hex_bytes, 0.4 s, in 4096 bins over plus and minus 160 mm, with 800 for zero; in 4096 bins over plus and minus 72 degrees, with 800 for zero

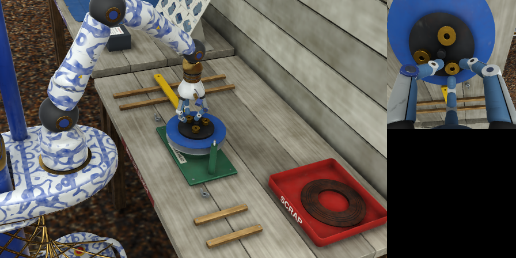R 42 921 1283, 0 100 0, -97 0 25, 33, tips 0 -24 146, 21 12 147, -21 13 147. Base. Camera 1063, 4 61 79, 100 -6 0

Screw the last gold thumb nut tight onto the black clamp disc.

8048058357FD8035C8C45800800800800800800800800800800800800
